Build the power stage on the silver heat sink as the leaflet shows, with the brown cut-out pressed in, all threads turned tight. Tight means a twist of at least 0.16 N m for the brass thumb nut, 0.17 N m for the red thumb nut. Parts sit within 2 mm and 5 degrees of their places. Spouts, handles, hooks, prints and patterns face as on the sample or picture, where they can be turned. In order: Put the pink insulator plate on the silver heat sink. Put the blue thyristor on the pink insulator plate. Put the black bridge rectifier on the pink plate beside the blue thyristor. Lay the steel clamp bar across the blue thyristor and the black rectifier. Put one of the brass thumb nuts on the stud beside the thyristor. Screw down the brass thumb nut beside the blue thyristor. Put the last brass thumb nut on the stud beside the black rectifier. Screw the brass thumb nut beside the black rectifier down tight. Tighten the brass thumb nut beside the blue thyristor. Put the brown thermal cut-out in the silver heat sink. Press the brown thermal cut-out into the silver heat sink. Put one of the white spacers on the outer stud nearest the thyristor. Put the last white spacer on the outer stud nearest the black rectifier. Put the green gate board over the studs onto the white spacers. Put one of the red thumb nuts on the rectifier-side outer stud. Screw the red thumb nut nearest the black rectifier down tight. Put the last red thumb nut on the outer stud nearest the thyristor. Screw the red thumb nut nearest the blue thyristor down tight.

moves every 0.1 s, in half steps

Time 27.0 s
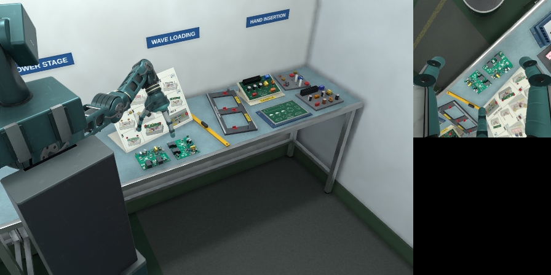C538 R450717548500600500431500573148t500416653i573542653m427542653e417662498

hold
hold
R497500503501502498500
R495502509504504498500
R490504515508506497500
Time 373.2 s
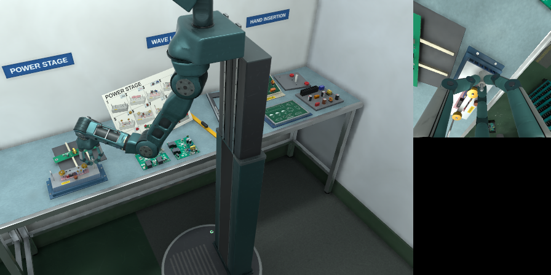C538 R373761544501600500544499410009t500487652i511506652m489506652e444715515

Rt500501500i499499500m501499500
Rt500499500i501500500m499500500
Rt500499500i501501500m499501500
Rt500498499i501501499m498501499
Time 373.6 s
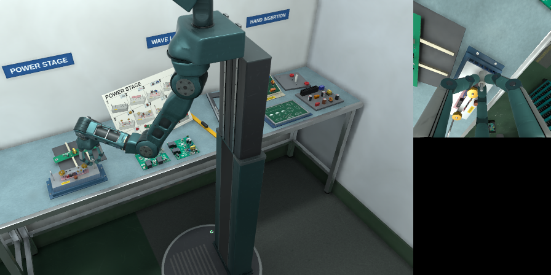C538 R373761544501600500544499410013t500485653i512507653m488507653e444715515

Rt500498499i502501499m498501499
Rt500495500i505503500m495503500
hold
hold
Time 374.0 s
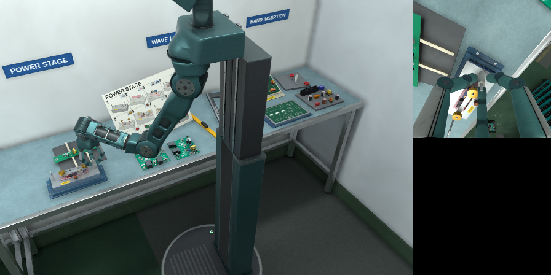C538 R373761544501600500544499410022t500480652i517510652m483510653e444715515

hold
R500498500
R500492500
R500480500
R500468500
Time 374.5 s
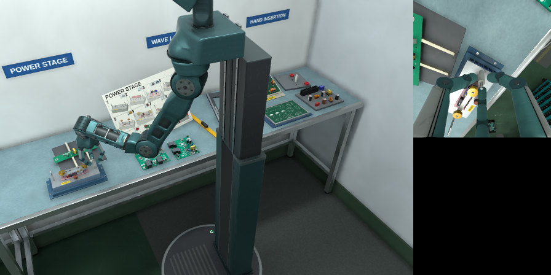C538 R373759544501600500544499410024t500480652i517510653m483510653e444715515

R500460500
R500454500
R500456500
R500468500
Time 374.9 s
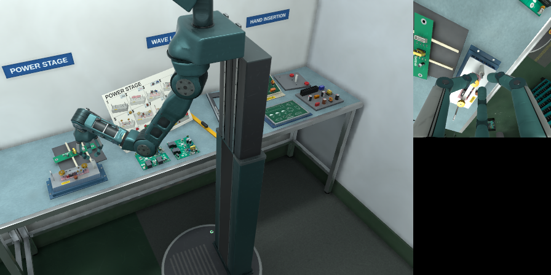C538 R373750544500600500544499410024t500480652i517510653m483510653e442713515

R500482500500500500500
R500492500
hold
hold
hold
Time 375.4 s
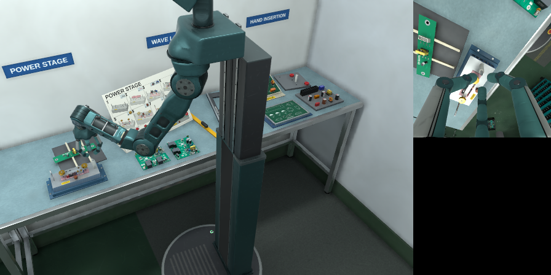C538 R373748544500600500544499410024t500480652i517510653m483510653e441713515

B498500500
B493500501
B487500501
B481500502
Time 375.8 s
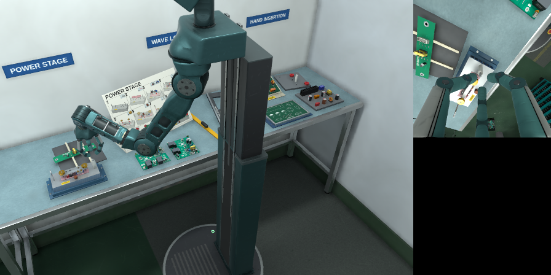C538 R375748544501600500545499411024t500480652i517510653m483510653e444713516

B476500503
B470500503
B465500504
B460500504
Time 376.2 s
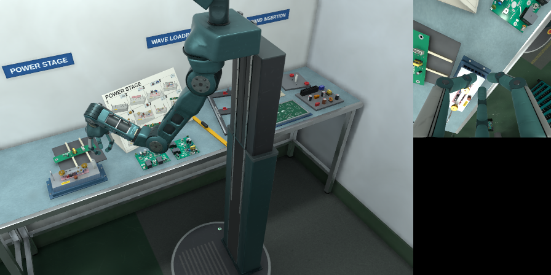C538 R387748548501600500545499411024t500480652i517510653m483510653e455713520

B455500505
B450500505
B447500506
B443500506
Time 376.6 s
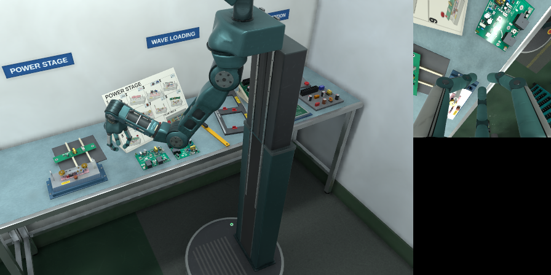C538 R406748554500600500547499412024t500480652i517510653m483510653e475713527

B439499507
B436499508
B433499506
B430500505
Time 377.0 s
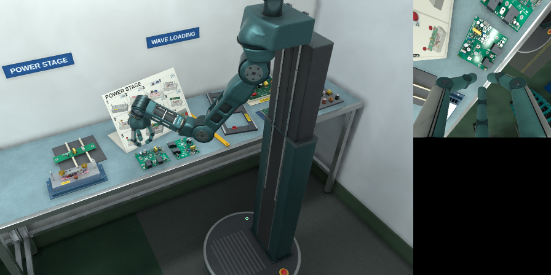C538 R427748561500600500549499413024t500480652i517510653m483510653e500713537

B429500506
B427499508
B426499509
B426499507
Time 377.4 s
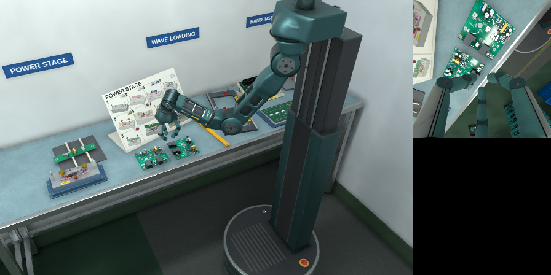C538 R459748572500600500551499414024t500480652i517510653m483510653e529713549

B426500506
B426499507
B426499508
B428499508
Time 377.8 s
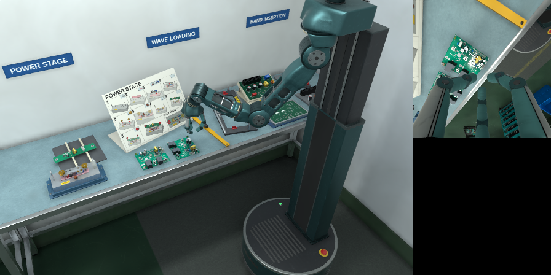C538 R487748583500600500553499415024t500480652i517510653m483510653e558713561

B429500506
B431500506
B434500507
B437499508
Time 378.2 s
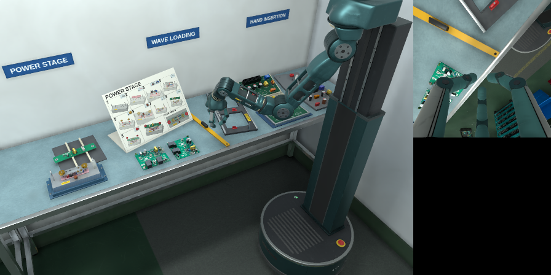C538 R514748594500600500554499416024t500480652i517510653m483510653e584713574

B441499507
B444500505
B448500503
B453500505
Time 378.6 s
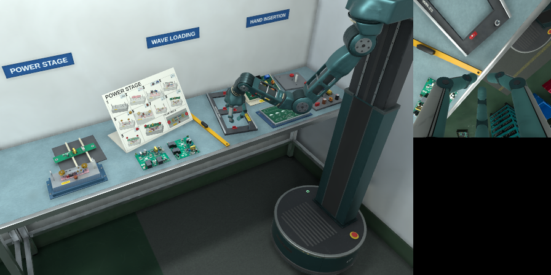C538 R533748602500600500556500417024t500480652i517510653m483510653e606713584

B457500505
B462500504
B467500504
B473500504
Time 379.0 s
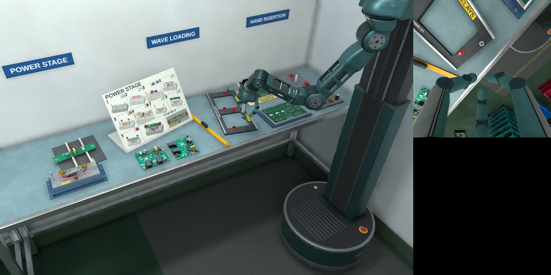C538 R550748610500600500557499418024t500480652i517510653m483510653e621713592

B478500503
B484500502
B489500501
hold
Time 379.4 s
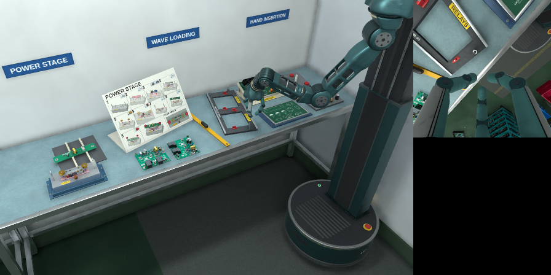C538 R556748613500600500557499418024t500480652i517510653m483510653e628713595

B500500496
B502500489
B503500478
B505500468
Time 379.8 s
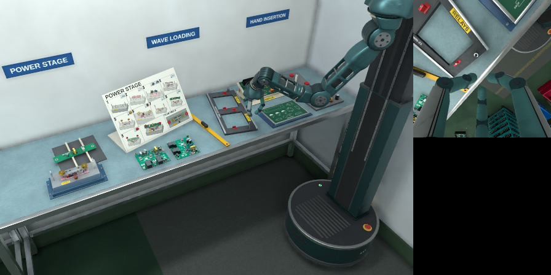C538 R556748617500600500555500416024t500480652i517510653m482510653e627713597

R502500504 B507500459
B508499451
B509499443
B510499437
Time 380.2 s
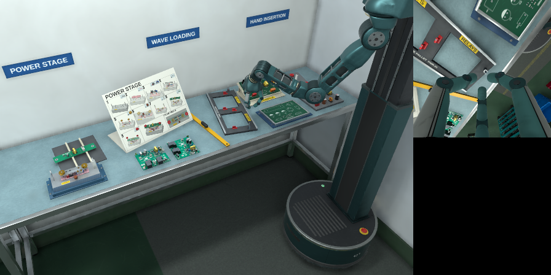C538 R556748635500600500542500409024t500480652i517510653m482510653e624713605

B511499432
R502500501 B511499426
B512499422
B513499420
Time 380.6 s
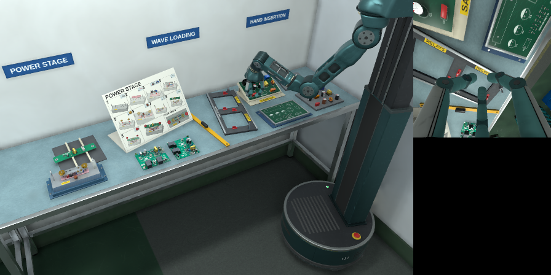C538 R562748661500600500521499402024t500480652i517510653m482510653e622713617

B513499420
R499500502 B512499419
B512499420
B512499423
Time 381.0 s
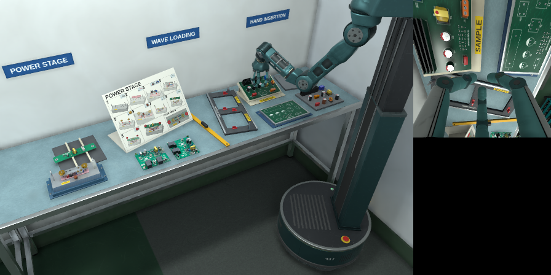C538 R575748688500600499497499400024t500480652i517510653m482510653e622713631

B512499426
B511499431
B510499437
B509499444
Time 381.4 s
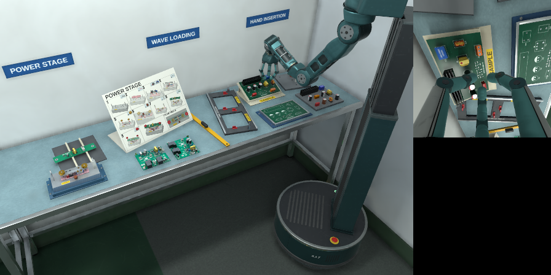C538 R591748709500600499476499403024t500480652i517510653m482510653e625713643

R500498497502500501500 B508499451
B506499460
B504499469
B503499478
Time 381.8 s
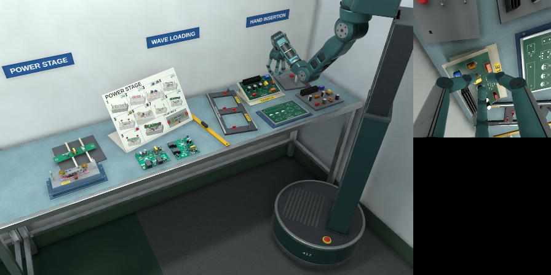C538 R603748719499600500464500407024t500480652i517510653m482510653e628713649

B502499488
R498500499
hold
R498500499
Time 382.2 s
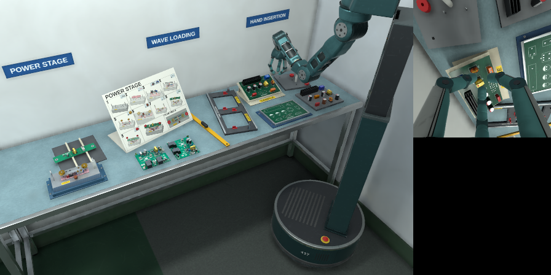C538 R604748720499600500462500407024t500480652i517510653m482510653e629713650

hold
hold
R508502506500502500500 B500500500
R520506514500506500500
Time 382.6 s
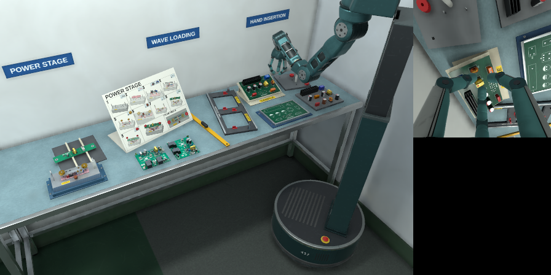C538 R605748720500600500462500408024t500480652i517510653m482510653e629713650

R538514527500512500500
R556520540500518500500
R575524554500522500500
R587528561500526500500
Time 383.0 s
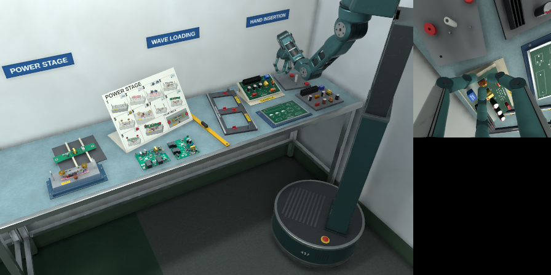C538 R614751727499600500453500412024t500480652i517510653m482510653e632711655

R592532565501526498500
R590532564501524498500
R578528556501522498500
R565520544501518498500
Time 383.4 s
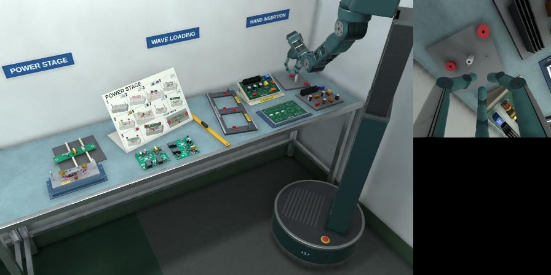C538 R635759742500600499436499424024t500480652i517510653m482510653e638706665

R544514532501512498500
R526508519
R512504508502502501500
hold
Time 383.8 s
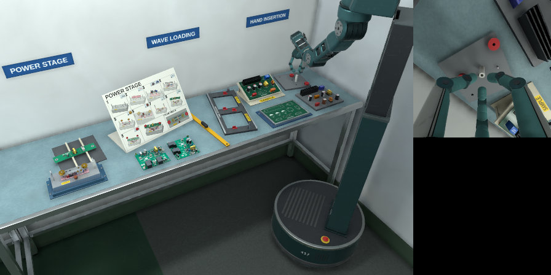C538 R642761747500600500431499427024t500480652i517510653m482510653e641702669

hold
hold
hold
R500504500
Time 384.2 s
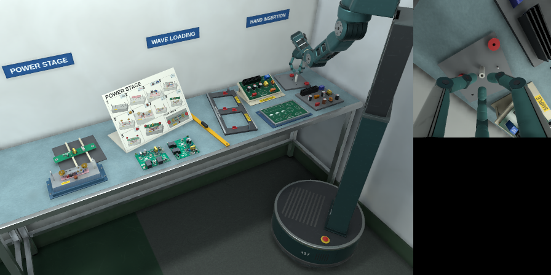C538 R642761747499600500431500427024t500480652i517510653m482510653e641703669

R500508500
R500518500501500498500
R498526499
R498530499
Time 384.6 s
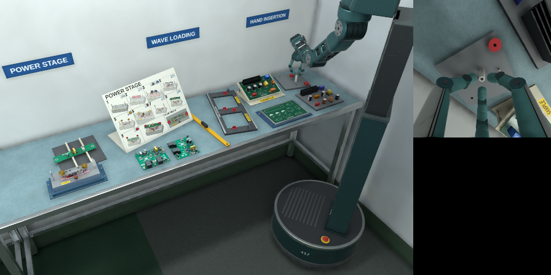C538 R642765747500600500431500427024t500480652i517510653m482510653e641703669

R500528500
R500520500
R500514500
hold
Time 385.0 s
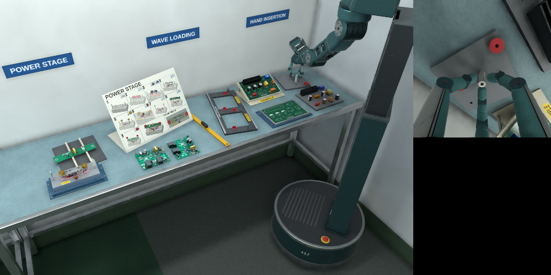C538 R642770747500600500431500427024t500480652i517510653m482510653e641702669

hold
hold
Rt500505500i495497500m505497500
hold
Rt500505500i495497500m505497500
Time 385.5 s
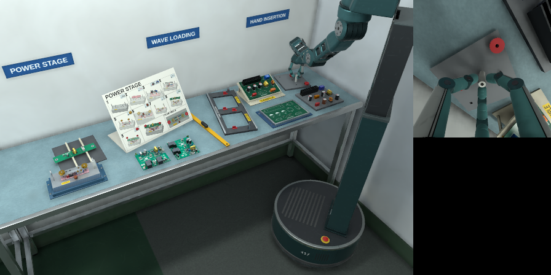C538 R642770747500600501431500427017t500484652i514508653m486508653e641702669

Rt500505500i495497500m505497500
Rt500505500i495497500m505497500
Rt500501500i498499499m502499499
Rt500504498i494496496m506496496
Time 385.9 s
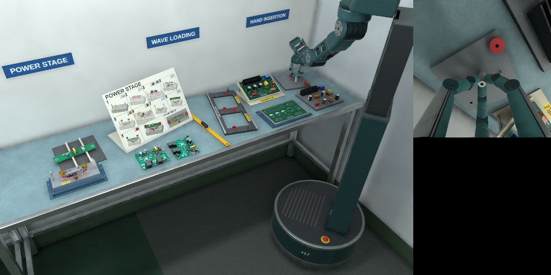C538 R642769747500600501431500427011t500486653i512507654m488507654e641702669

Rt500507495i490494493m510494493
Rt500509495i489493493m512493493
Rm511494494
R500494500
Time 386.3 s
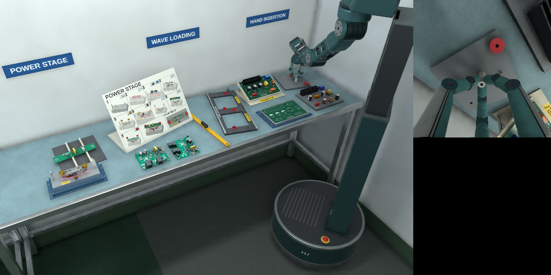C538 R642770747500600500431500427009t500487652i510506652m490506652e641702669

R500482500
R498470493
R494460479
R485458456498496499500
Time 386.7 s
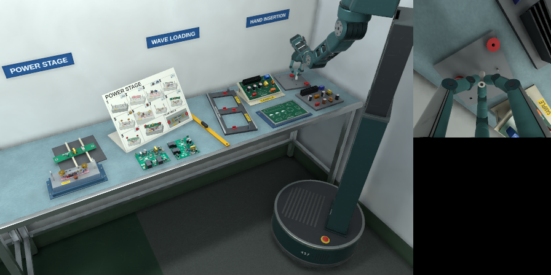C538 R642764745500600501431501427009t500487652i510506652m489506652e641704667

R477460425498492499500
R470464403500490500500
R467468391500490500500
R465470386497488500500
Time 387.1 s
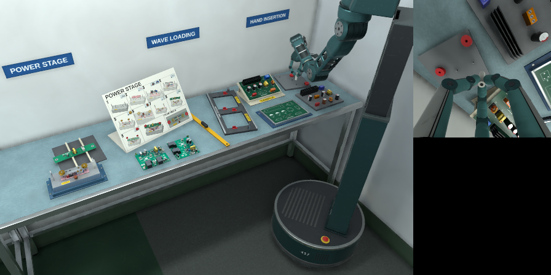C538 R636756726500600501436501423009t500487652i510506652m489506652e640716650

R464470385497486500500
R463470387497484500500
R464470388497482500500
R464470388497480500500
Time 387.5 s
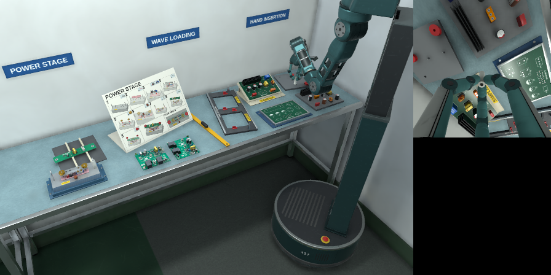C538 R628749702500600501445501416009t500487652i510506652m490506652e641722633

R466470389498480499500
R469474397498480499500i491493494m510493494
R473478414497480500500
R479484435497482500500
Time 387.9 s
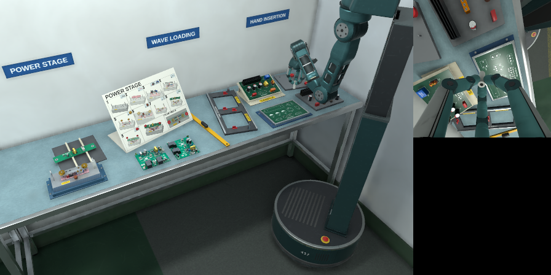C538 R622743680501600501458501409009t500487652i510506652m490506652e644725620

R485490459497488500500i491493495m510493494
R493494478499494502500i491493495m509493494
Ri491493495m509493494
Ri491493494m509493494
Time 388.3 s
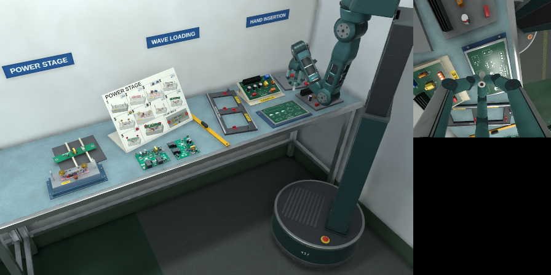C538 R620742674500600501464501407009t500487652i511506652m490506652e646725617

Ri491493495m509493495
Ri491493495m509493495
Ri491493495m509493495 B500500502
Ri491493494m509493494 B499500508
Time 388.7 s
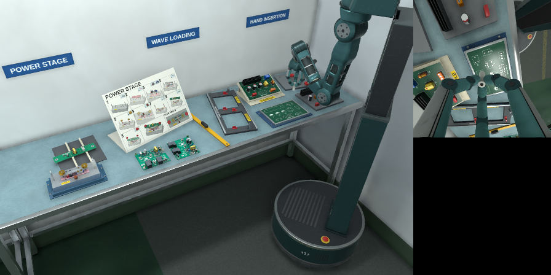C538 R620742674500600500464500407009t500487652i511506652m489506652e645725617

Ri491493494m509493494 B497500518
Ri491493494m509493494 B496500528
R500500497i491493495m509493495 B495500537
R500500497500498500500i491493495m509493495 B493500545
